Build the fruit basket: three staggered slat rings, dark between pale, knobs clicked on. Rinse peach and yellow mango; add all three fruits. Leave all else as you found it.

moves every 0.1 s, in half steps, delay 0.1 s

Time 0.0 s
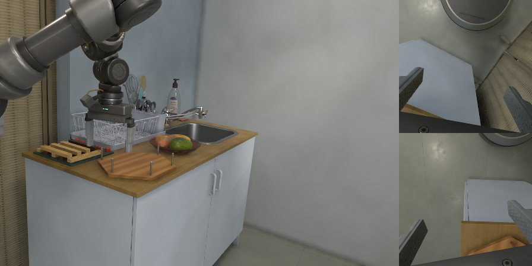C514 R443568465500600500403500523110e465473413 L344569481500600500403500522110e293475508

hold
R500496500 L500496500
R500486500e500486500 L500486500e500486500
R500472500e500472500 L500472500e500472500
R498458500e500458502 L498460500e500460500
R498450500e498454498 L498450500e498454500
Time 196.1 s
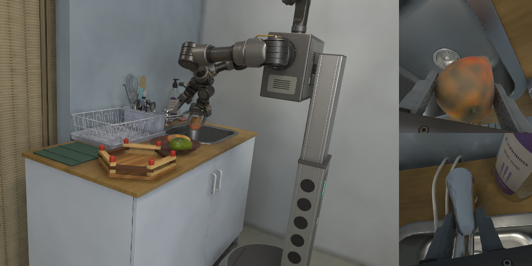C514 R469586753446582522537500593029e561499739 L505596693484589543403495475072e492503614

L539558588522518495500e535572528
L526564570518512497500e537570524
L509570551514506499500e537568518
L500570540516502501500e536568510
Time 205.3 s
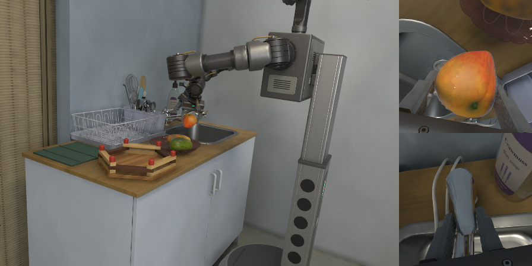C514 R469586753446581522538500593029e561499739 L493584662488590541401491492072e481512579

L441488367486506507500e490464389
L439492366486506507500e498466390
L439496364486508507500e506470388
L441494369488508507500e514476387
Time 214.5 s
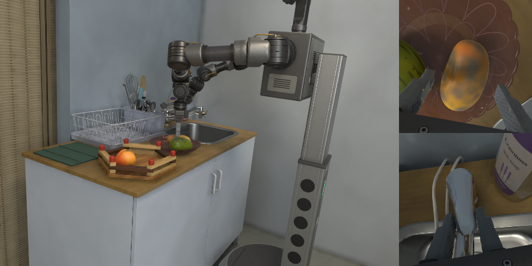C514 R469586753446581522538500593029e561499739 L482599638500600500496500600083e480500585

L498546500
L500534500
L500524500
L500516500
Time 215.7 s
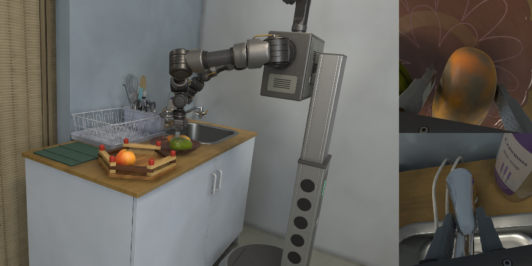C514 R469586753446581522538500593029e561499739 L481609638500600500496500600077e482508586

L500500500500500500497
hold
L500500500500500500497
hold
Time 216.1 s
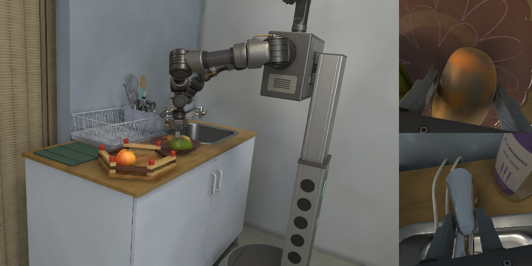C514 R469586753446581522538500593029e561499739 L481609638500600500496500600071e482508586

L500500498500500500497
hold
L500500498500500500497
hold
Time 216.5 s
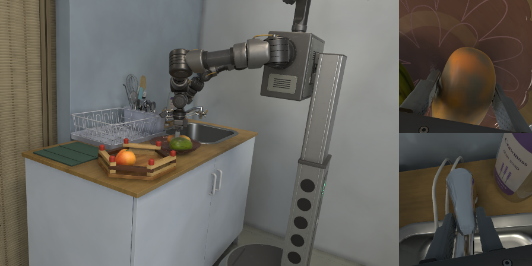C514 R469586753446581522538500593029e561499739 L481609638500600500496500600068e482508586

L500500500500500500497
hold
hold
L500492500500500500497
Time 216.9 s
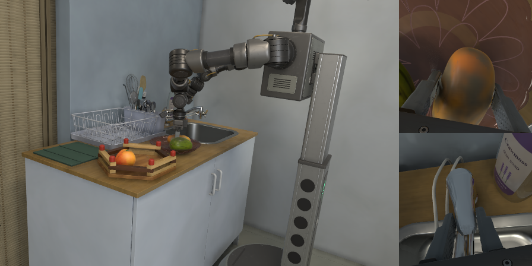C514 R469586753446581522538500593029e561499739 L481609638500600500496500600066e482508586

L500482500
L500462502
L500440502
L500420504500498500500
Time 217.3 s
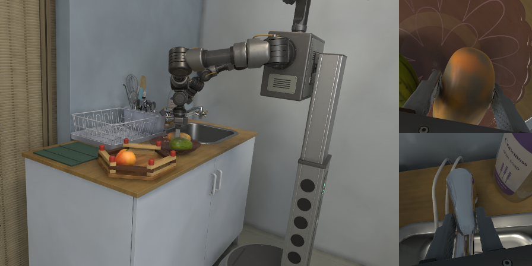C514 R469586753446581522538500593029e561499739 L481603638500600500496500600065e481504585

L504414504500496500500
L509422515500488496500e494448508
L518436533501476490500e501448524
L533454560503458484500e508466540
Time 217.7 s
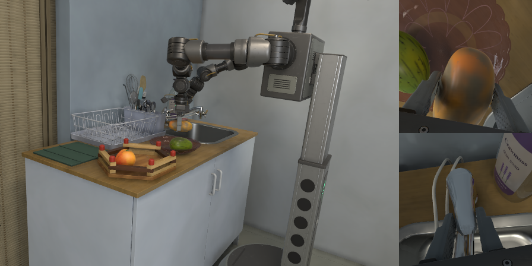C514 R469586753446581522538500593029e561499740 L483588641502600501487500599065e480494586

L543472585505440480500e513496551
L553494599509428476500e513528553
L554510605511424475500
L552524605515424477500
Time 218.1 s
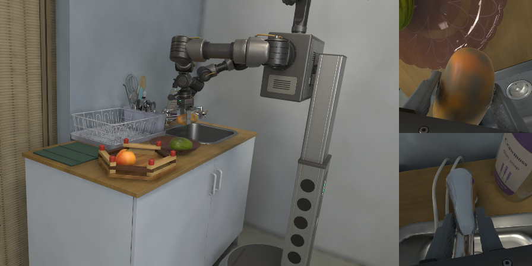C514 R469586753446581522538500593029e561499740 L491585657513599508450500587065e482494593

L548534603517428481500
L545542597519430485500
L543548593521434487500
L539550592523434491500
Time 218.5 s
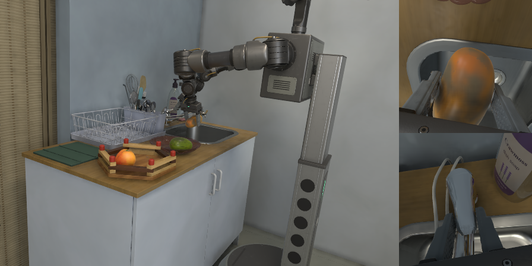C514 R469586753446581522538500593029e561499740 L500592677517595527415500553065e486508599

L539552592522434493500
L535550590522436495500
L533552588522438497500
L528556580522446501500
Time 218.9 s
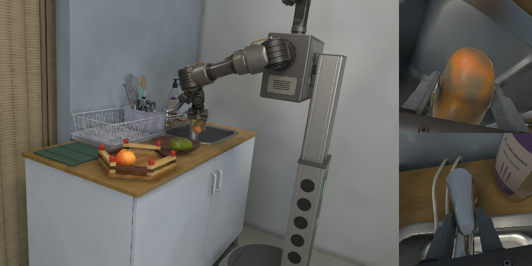C514 R469586753446581522538500593029e561499740 L507602695505589546401501511065e493524604

L518562565518460503500
L509568551516474503500
L500570540514488503500
L496568540518496503500
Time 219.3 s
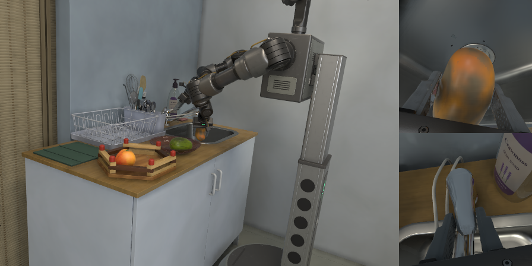C514 R469586753446581522538500593029e561499740 L511615708492583555401501485065e503538610

L493556550526500505500e549540519
R500498500 L491540560534500508500e555538521
R498496502 L488522567542500508500e561540525
R494488502 L488510567542500508500
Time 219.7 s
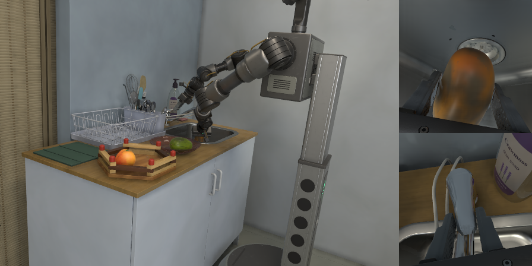C514 R469586753446581522538500593029e561499739 L509626721489569571401501484065e517547615

R490480505 L491500562538500508500
R484472507 L491492548530500508500
R481470509 L496492532522500507500
R479472509 L495494516514500505500
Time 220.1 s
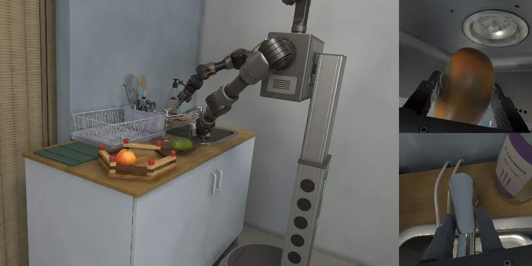C514 R467582753446582522538500593029e560497738 L507626731487553584401501484065e530551623

R482476507 L500498506
R486482505
R492488504
hold
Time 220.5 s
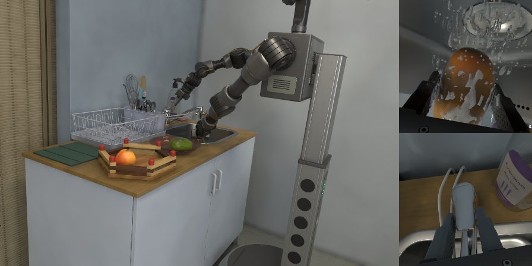C514 R464580754446581522538500593029e558497736 L507626732487550585401500484065e532552625

hold
L500498500500502504500
L500498500497510518500
L500498500496520534500
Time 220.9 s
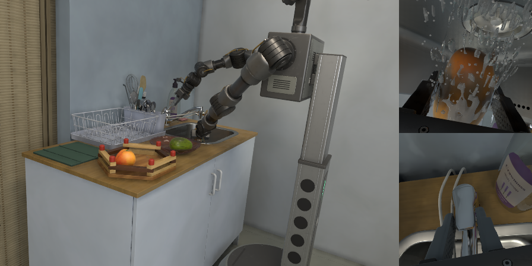C514 R464579754446581522538500593028e558497736 L507626732487550585401499485065e533552625

L502498498494526544500
L502498498494526544500
L500498498494524542500
L500498500494522538500
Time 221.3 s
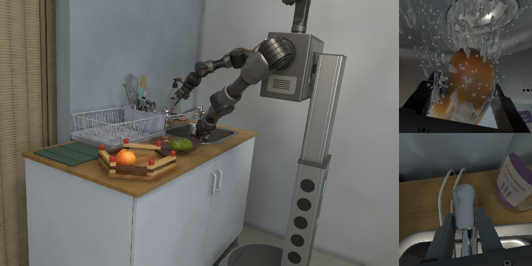C514 R464579755446581522538500593028e558497736 L507626732487550585404471502065e532551625

L500498500496518532500
L500496500497514526500
L502498498497512520500
L500498498499508514500
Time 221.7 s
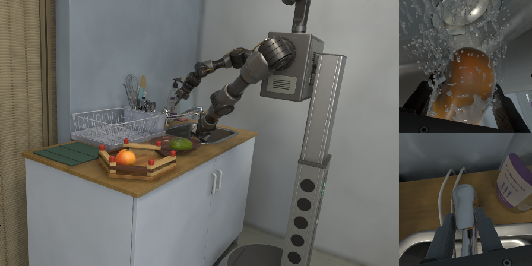C514 R464579755446581522538500593028e558497736 L507625732486550585414451515065e532550626

L502500498500504508500
hold
L500496500500498496500
L500498500503494488500
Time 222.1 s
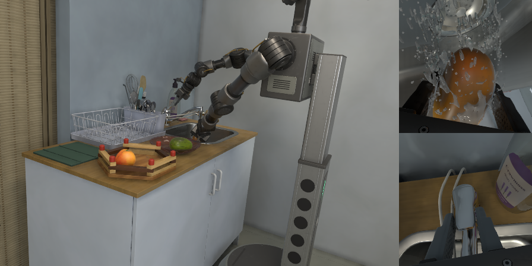C514 R464579755446581522538500593028e558497736 L507626732486550585416448517065e532550626

L500498500503490482500
L502500498503488478500
L500498498506484472500
L500498498506480466500
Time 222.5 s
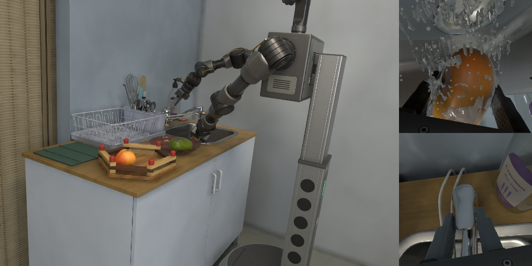C514 R464579755446581522538500593028e558497736 L507626732487550585409461509065e532551626

L500498500506478462500
L500498500506476458500
L504498500506474456500
L502496500506474456500
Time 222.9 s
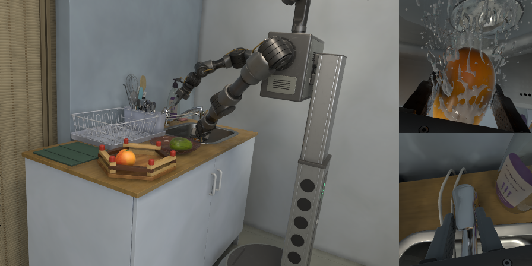C514 R464579755446581522538500593028e558497736 L507626732487550585401488492065e533552625

L502496498507474454500
L500498498509474454500
L500500498508474456500
L502498500506476458500
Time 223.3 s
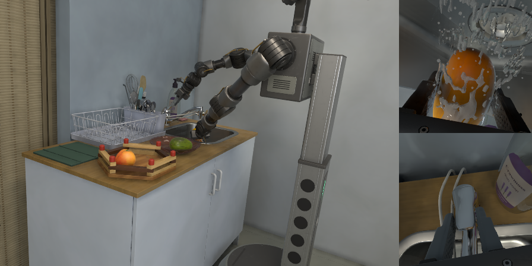C514 R464579755446581522538500593028e558497736 L507626732487550586405519474065e533553624

L502496500506478460500
L500496500506478464500
L500500498506482468500
L502498500505484474500
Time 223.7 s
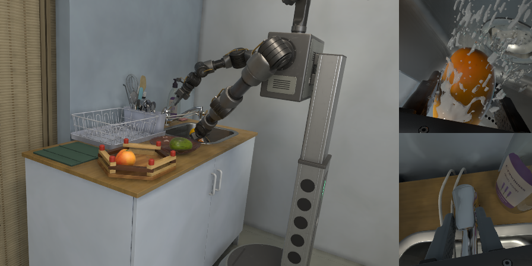C514 R464579755446581522538500593028e558497736 L507626732487550585417541463065e534553624

L502498500503488480500e498496504
L502498500503492486500
L500496500502496492500
hold
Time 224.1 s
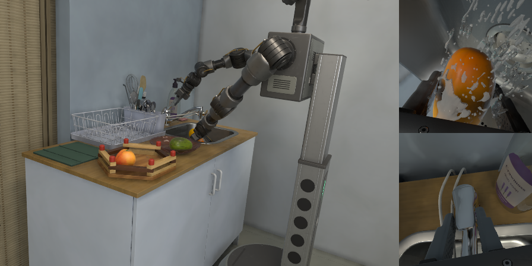C514 R464579755446581522538500593028e558497736 L507626732487550586426553458065e534553624

L502498498500502506500
L500498498497506512500
L500498500497510518500
L500498500497514522500
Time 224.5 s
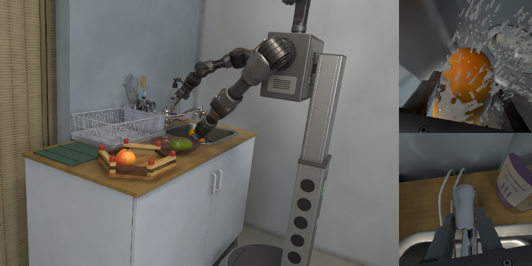C514 R464579755446581522538500593028e558497736 L507626732487550585423549459065e534553624

L502498500496518530500
L500496500496520534500
R504498498 L500498500494522538500
R506502498 L500498498494522540500
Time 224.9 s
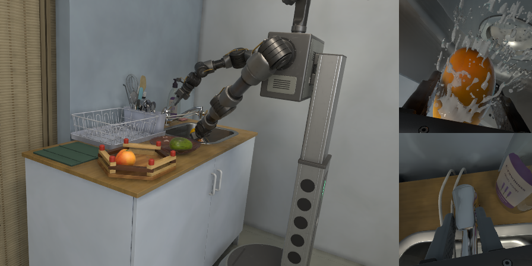C514 R464579755446581522538500593028e558497736 L507626732487550586410531469065e533552625

R512510495 L502498500494524544500
R518516493 L502498498494524544500
R521522491 L502498500496516528500
R518524493
